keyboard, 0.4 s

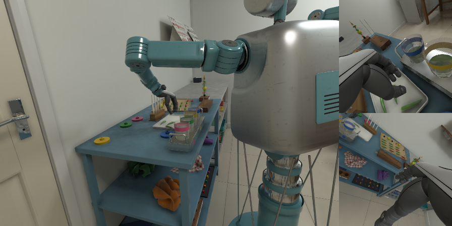R 668 47 1069, 0 100 0, -76 0 65, 96, tips 15 -12 123, 21 106 124, 4 106 125. L 0 276 983, 18 98 -9, -61 3 -79, 22, tips 15 -28 125, 21 -65 126, 4 -65 125. Base. Camera 378, -2 28 96, 100 7 0

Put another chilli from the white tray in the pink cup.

L> a21 f51 s4 i5 e5 j8 x1
